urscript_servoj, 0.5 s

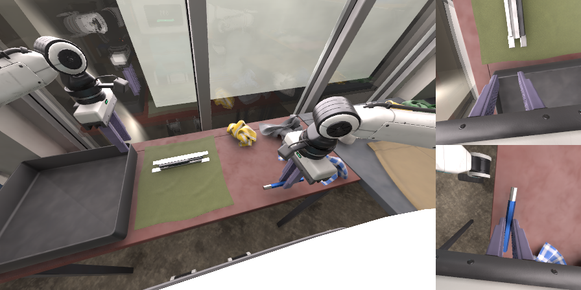R joints 73 76 -79 138 83 -89 -28, 304 -284 848, 0 0 -100, 100 -1 0, 13. L joints 91 35 -84 80 90 -96 -45, 538 202 917, 0 -1 -100, -100 0 0, 41. Torso joints 311. Base. Head -14 49. Camera 146 -19 1277, 64 -16 -75, -25 -97 0
servoj([1.2749, 1.3247, -1.3743, 2.4001, 1.4530, -1.5612, -0.4888]) # right
rq_move(228) # right
servoj([1.5873, 0.6086, -1.4674, 1.4008, 1.5724, -1.6832, -0.7772]) # left
rq_move(174) # left
set_torso([0.311])
set_base([0.000, 0.000, 0.0000])
set_head([-0.2481, 0.8506])

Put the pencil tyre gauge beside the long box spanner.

servoj([1.3992, 1.0424, -1.3838, 2.2775, 1.5285, -1.6558, -0.3417]) # right
rq_move(255) # right
servoj([1.5883, 0.6086, -1.4669, 1.4008, 1.5731, -1.6841, -0.7774]) # left
set_base([0.000, 0.000, -0.0001])
